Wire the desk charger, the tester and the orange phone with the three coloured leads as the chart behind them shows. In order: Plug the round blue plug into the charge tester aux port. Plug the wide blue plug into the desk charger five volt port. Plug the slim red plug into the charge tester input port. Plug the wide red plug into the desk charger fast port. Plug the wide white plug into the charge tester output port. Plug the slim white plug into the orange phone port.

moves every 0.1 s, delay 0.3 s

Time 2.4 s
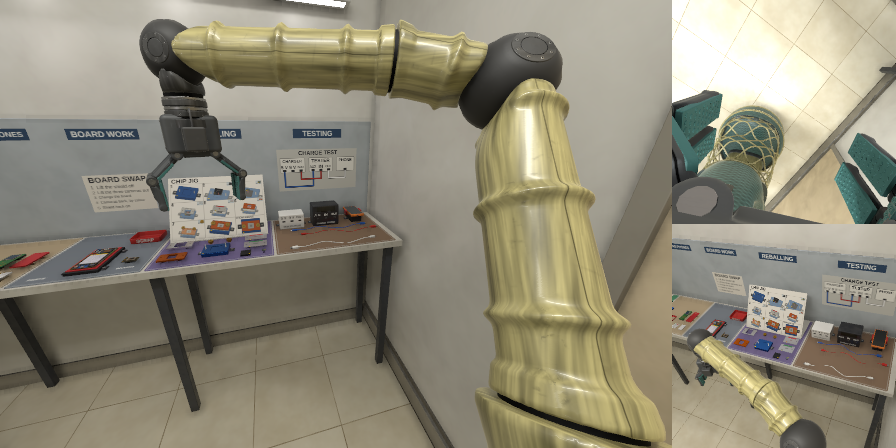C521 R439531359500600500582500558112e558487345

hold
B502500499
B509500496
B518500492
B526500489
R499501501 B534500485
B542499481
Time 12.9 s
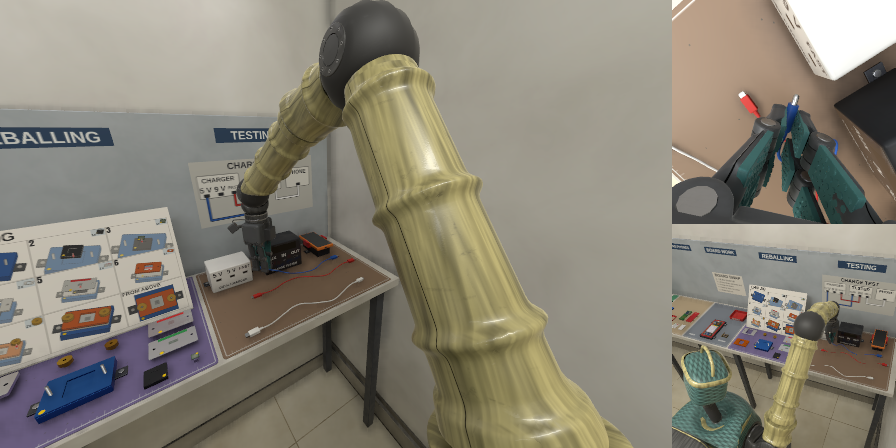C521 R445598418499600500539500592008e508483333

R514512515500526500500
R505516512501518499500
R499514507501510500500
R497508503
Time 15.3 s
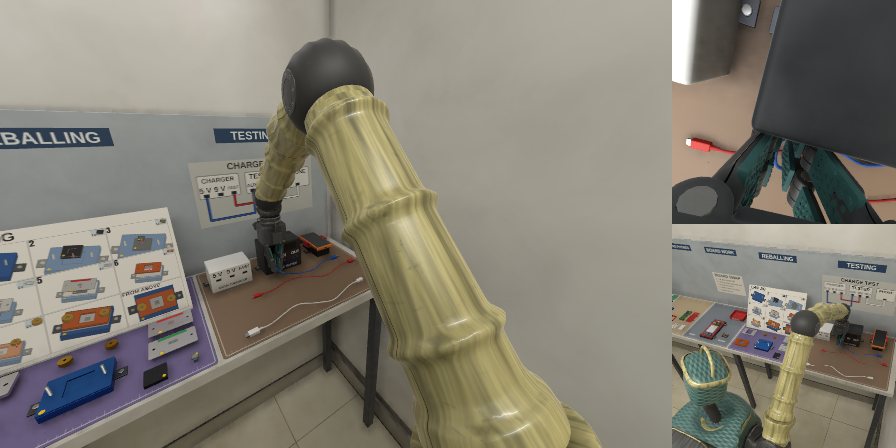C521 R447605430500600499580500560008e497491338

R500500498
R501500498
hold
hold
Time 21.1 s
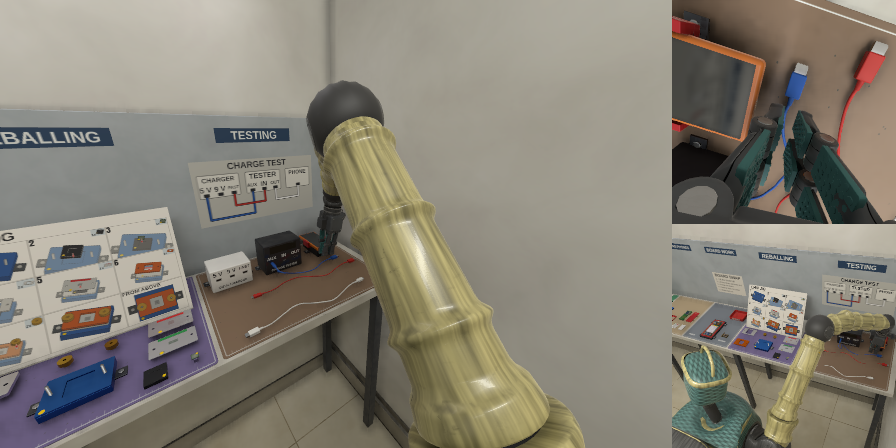C521 R489608458485599498560507420012e503500351

R498510499
R499506499
hold
hold
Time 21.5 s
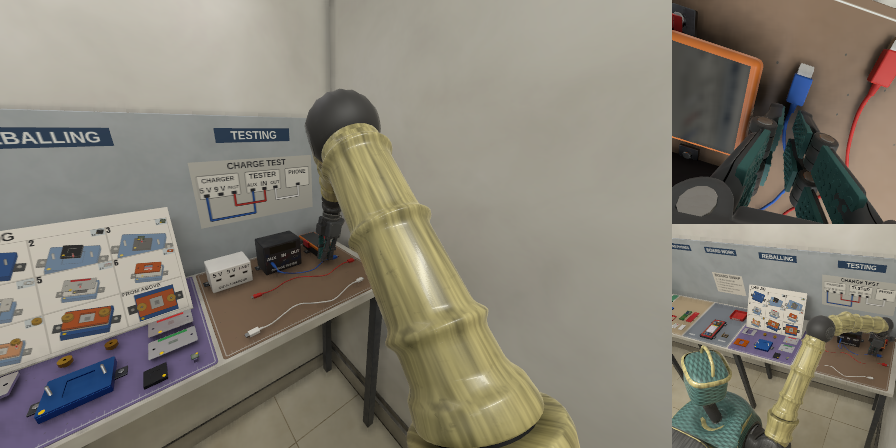C521 R488613458485599498560507420012e502502352

R500502500500501500488
hold
hold
hold
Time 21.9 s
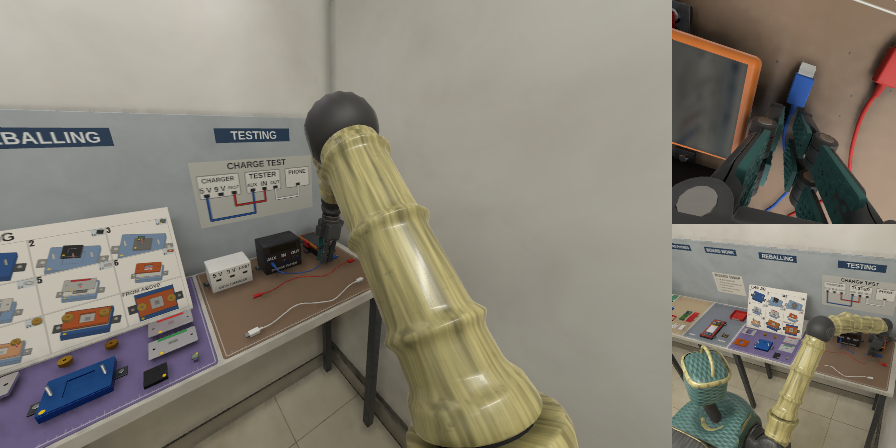C521 R488614458486599498560507420012e502502352

R501500498500501501500
R503499495500504501500
R506498492500508500500
R506498492500510500500
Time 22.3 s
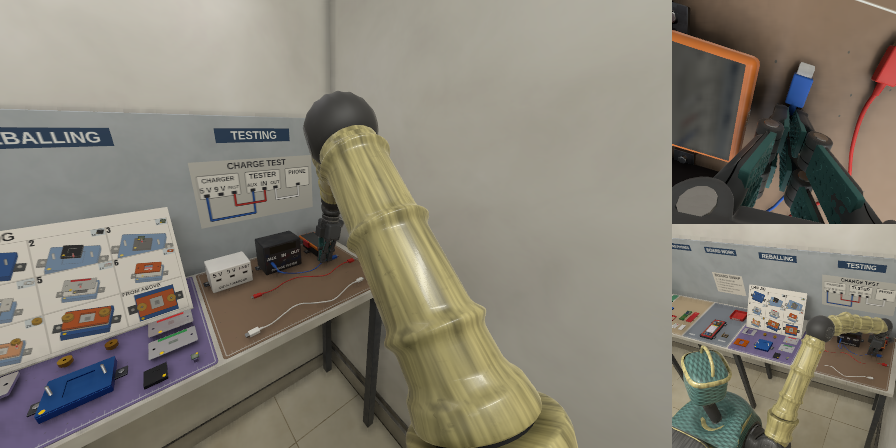C521 R488614458485599498559508419004e502501352

R503498494500508500500
R502499497
hold
hold
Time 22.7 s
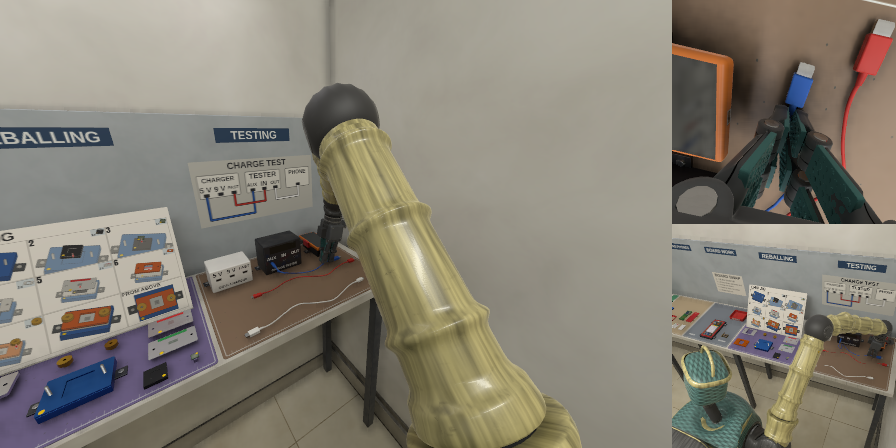C521 R491613455485599500549508413004e501499349

hold
hold
R499500500500500500523
hold
hold
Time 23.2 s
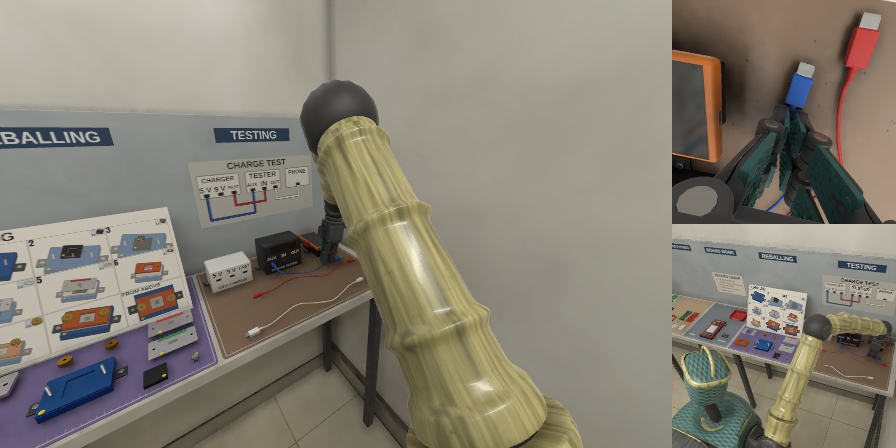C521 R491613455485599500548508413004e501499349

hold
R501500500500500499500
R505500502500500495500
R509501505500501490500
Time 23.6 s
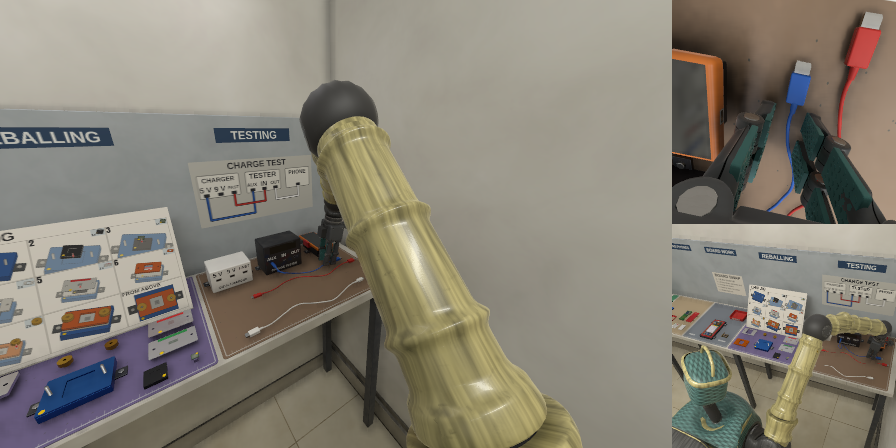C521 R491613455485599500548508413029e501499349

R511503507500501490500
R510504506500500492500
R507503503500500495500
R502502501500500498500
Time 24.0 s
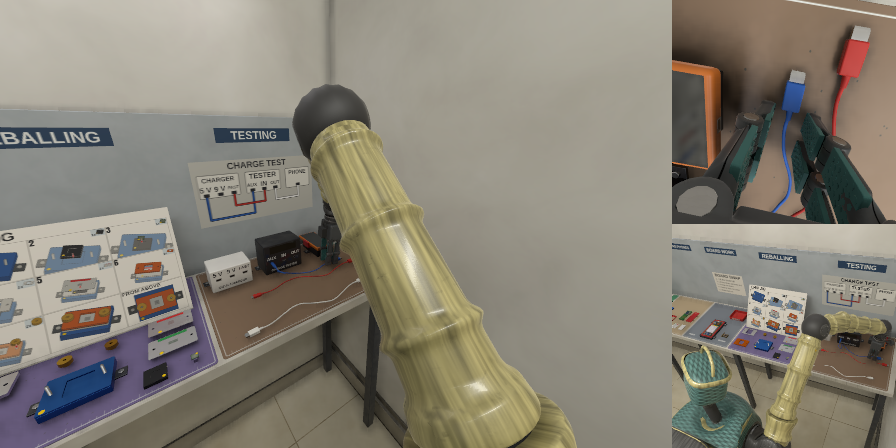C521 R494614457496600500548502412029e495502349

R501501501
hold
R500501500500500500471
R500501500
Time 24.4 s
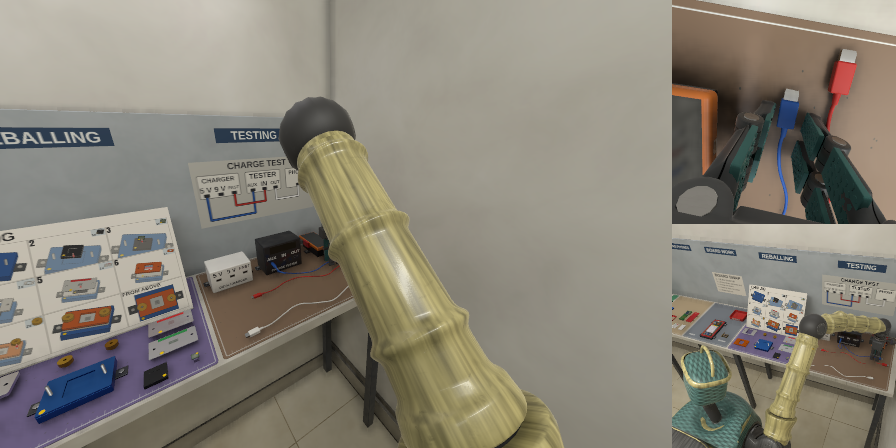C521 R496614458500600500548500412029e493504350

hold
hold
R500499500
R501490498
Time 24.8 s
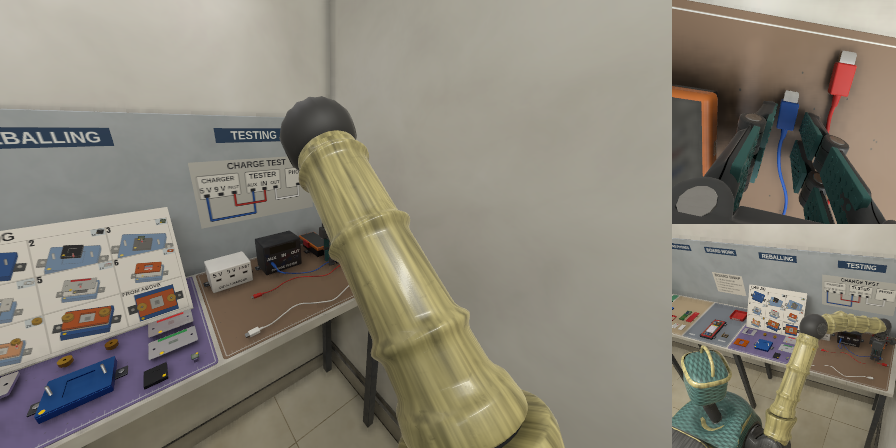C521 R496615458500600500548500412015e493504350

R502479495500499500500
R502467491500495500500
R499463487500490500500
R484470479500484500500e498479476
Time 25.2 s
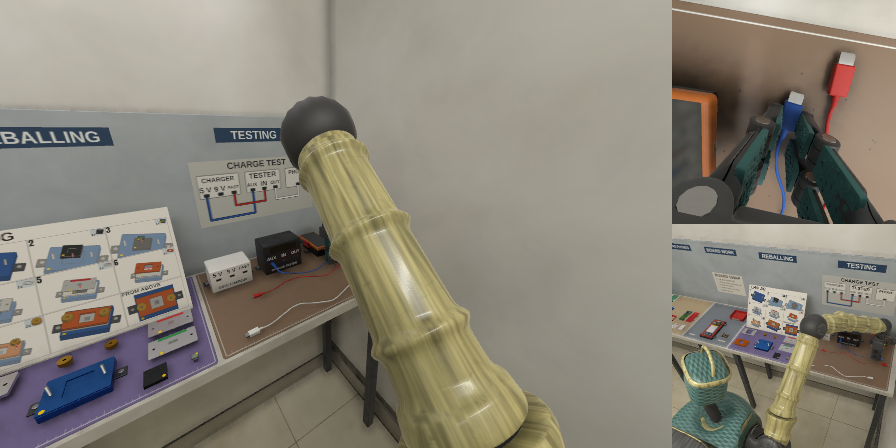C521 R496612457500600500548500412015e494501348

R467481470500479500500
R454491465499475499500
R451497464499472499500
R452500465499470500500
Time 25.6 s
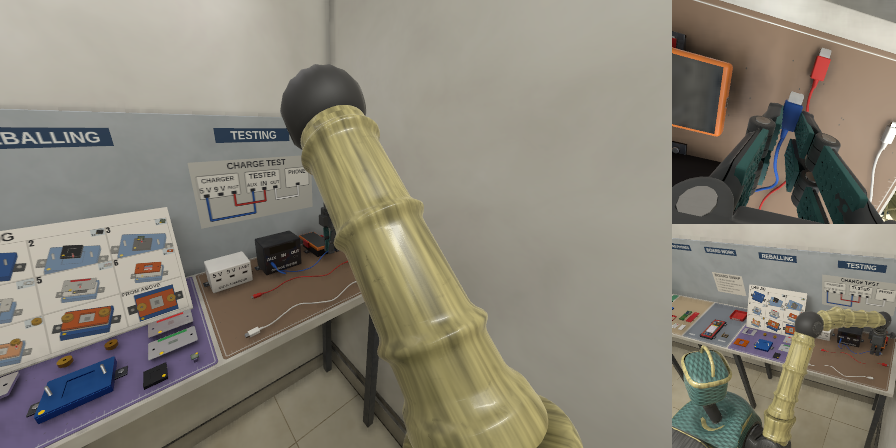C521 R490598448499600501567501426015e494492338

R454500466499470501500
R453500466500470501500
R453500467500470501500
R453500466499470500500
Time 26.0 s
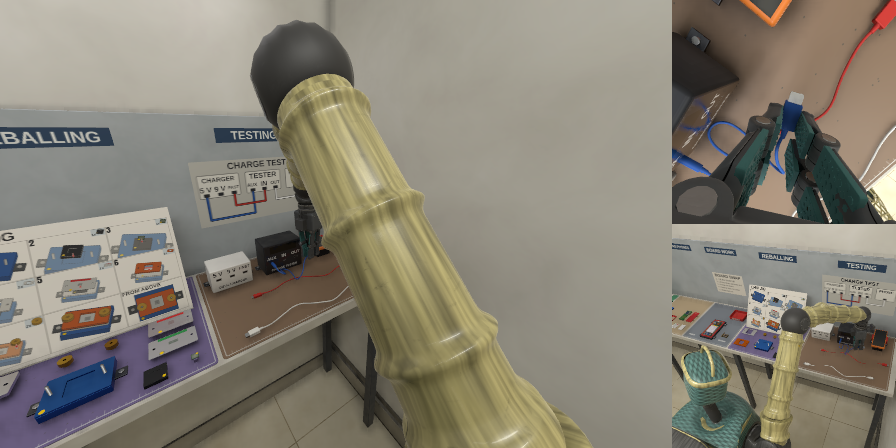C521 R472598435500600500590500456015e490486327

R453500466499470500500
R452500466500470501500
R451500465500471501500
R451500464499472501500e491498487
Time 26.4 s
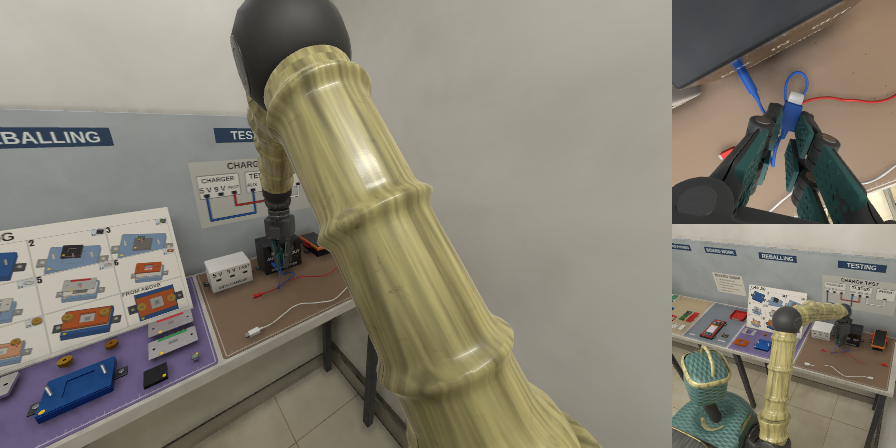C521 R452598420501600500600499500015e489483320

R451501465499475500500e489500489
R458507474499480500500e489504497
R468513485499485501500
R480516496500491501500
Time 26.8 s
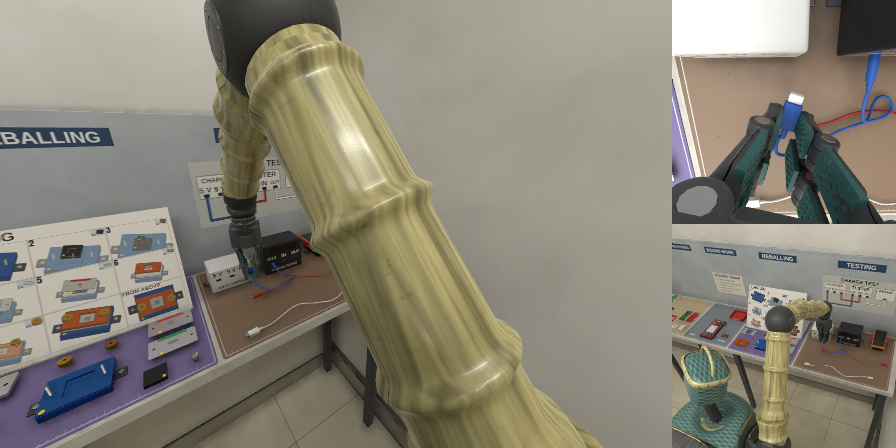C521 R428598403500600500589500546015e485482314

R490514503500496501500
R497508503
R500502501500500500500
hold
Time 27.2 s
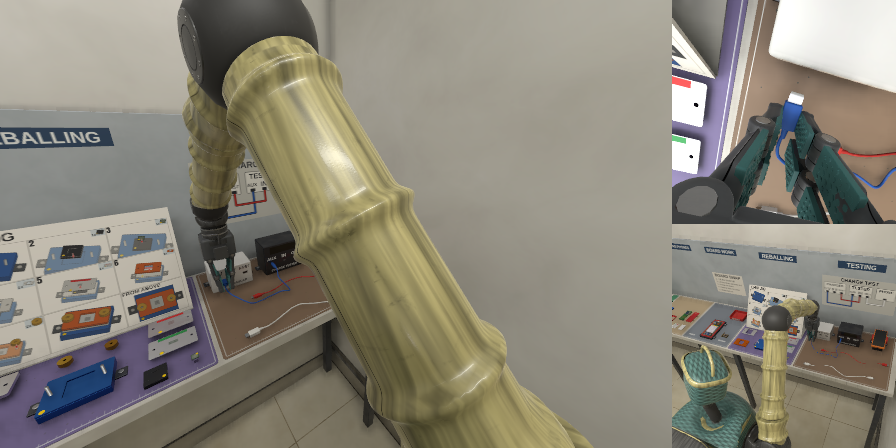C521 R418603399500600500581500559015e481486317

R500499499
hold
hold
R501500501
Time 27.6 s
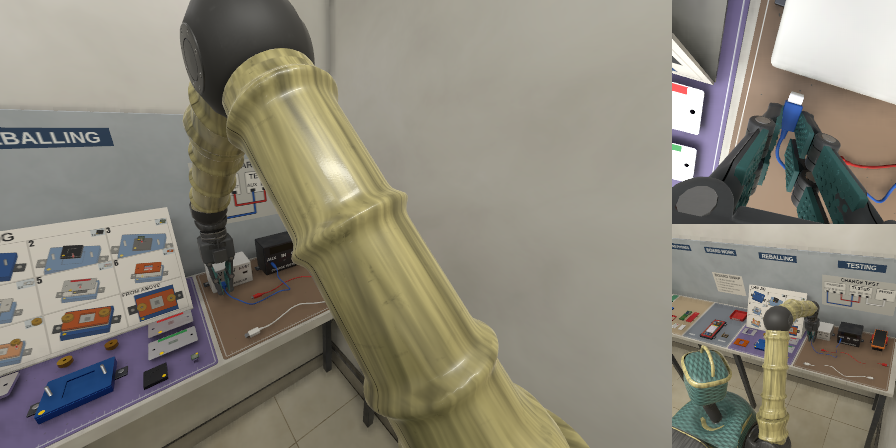C521 R418605400500600500580500559015e481486317

hold
hold
R501500500
hold
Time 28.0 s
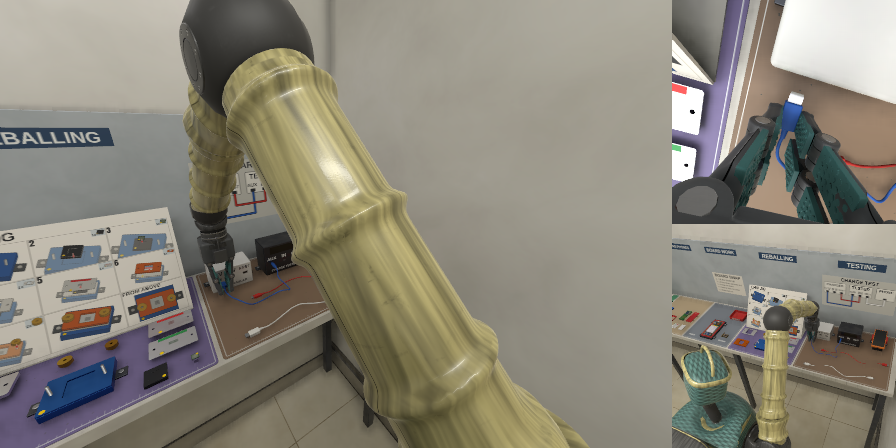C521 R418605400500600500580500559015e481486317

hold
R497500501
R494500502
R493501503
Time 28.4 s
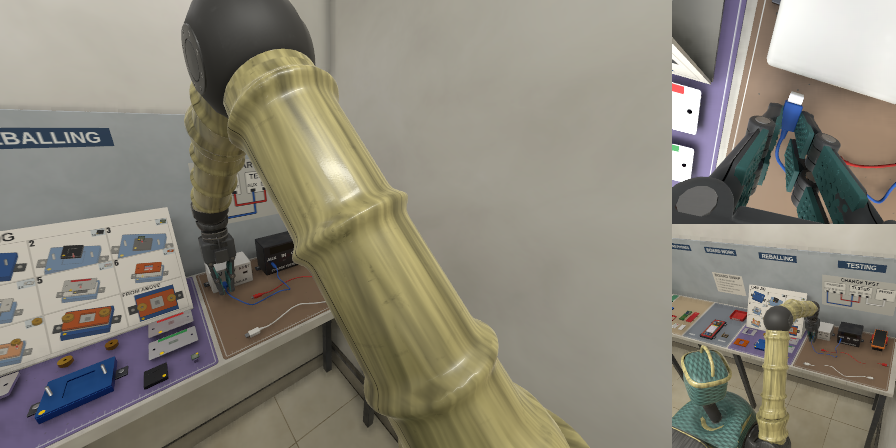C521 R418605400500600500580500559015e481486317

R494500503
R496500503
R496500504
R496500505
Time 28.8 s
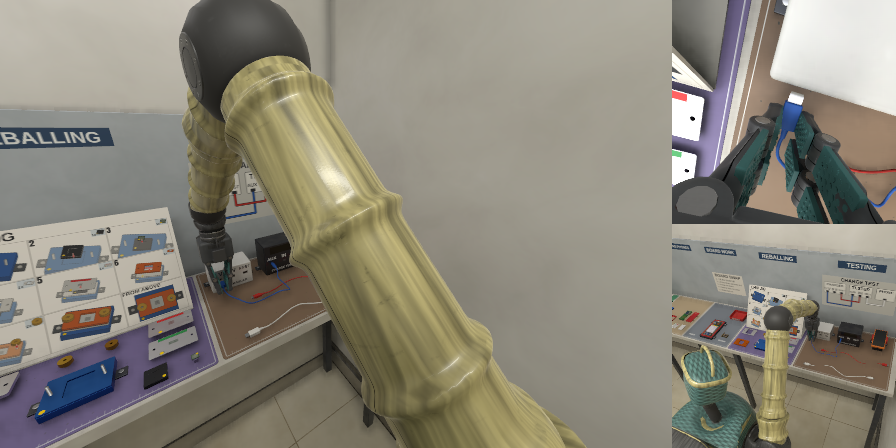C521 R416605401500600500580500559015e479488318

R497500505
R496499505
R495499508
R494500509
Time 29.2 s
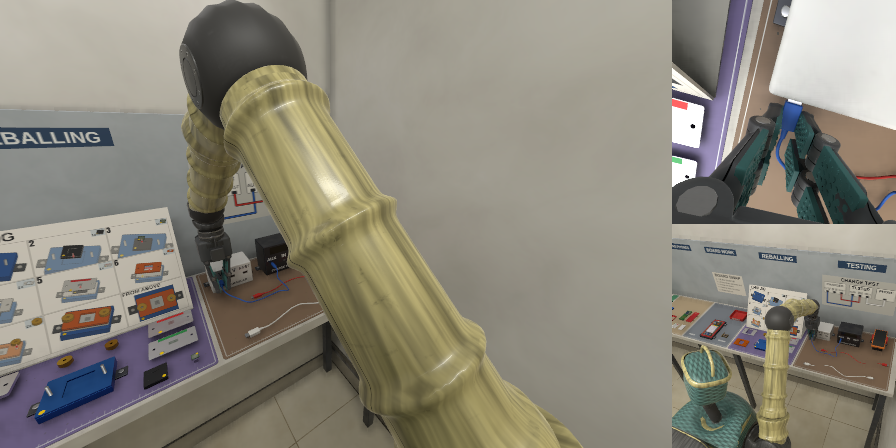C521 R414605403500600499580500559015e478489320

R494500510
hold
R496500507
hold
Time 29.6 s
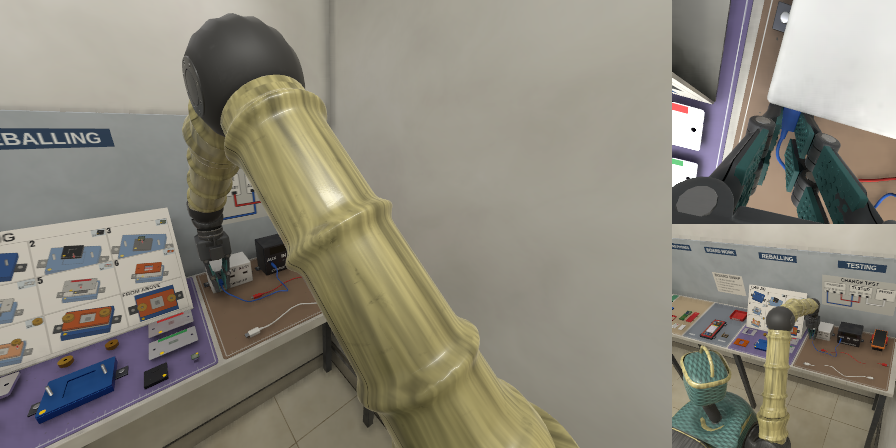C521 R413605404501600498580500560015e477491322

hold
R499500503
R501500500
R501500499
hold
R502499500
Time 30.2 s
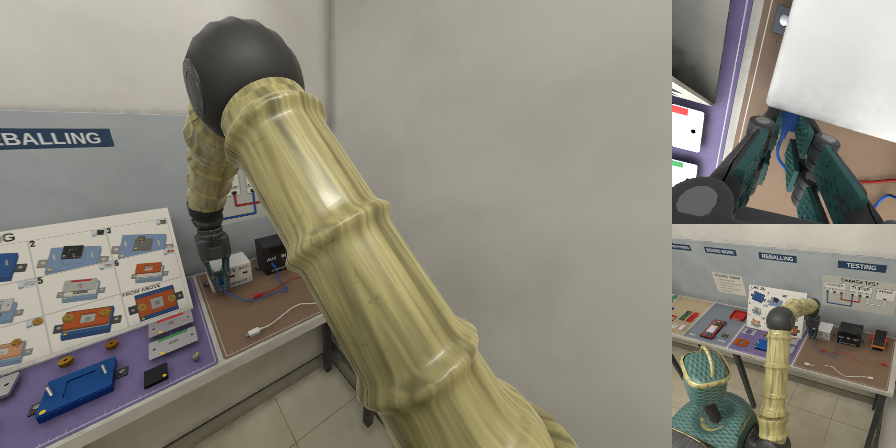C521 R413605404500600499580500560015e478490321

hold
R502499500500500500510
R502499500500500500509
hold
hold
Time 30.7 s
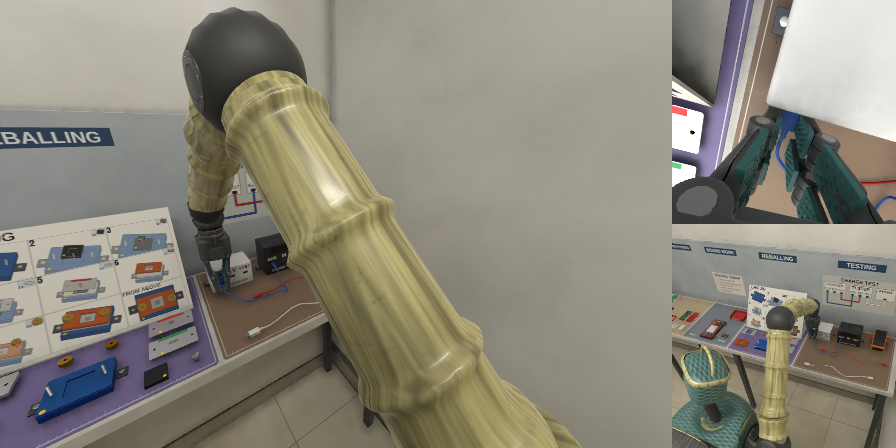C521 R414605404500600500580500560015e479490321

R499499499
R500490498500499500500
R502482497500495500500
R509481497500485500500
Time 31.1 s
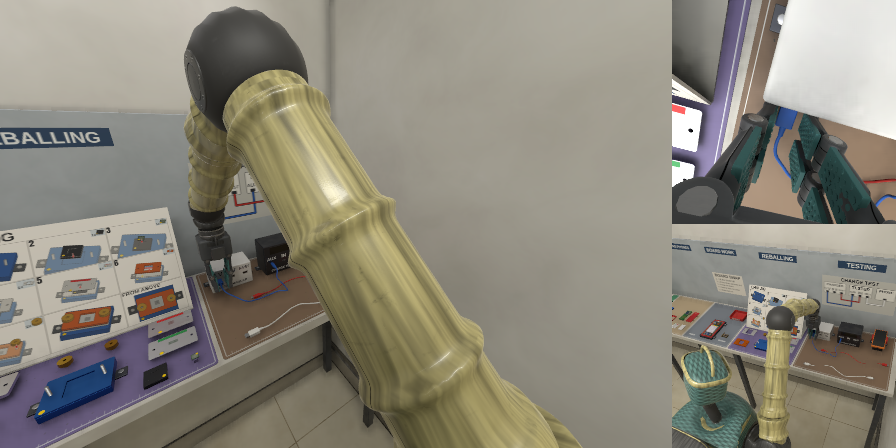C521 R414605404500600500580500560024e479489321

R517486498500477500500
R521493501500473500500
R521497503500472500500
R520500503500472500500
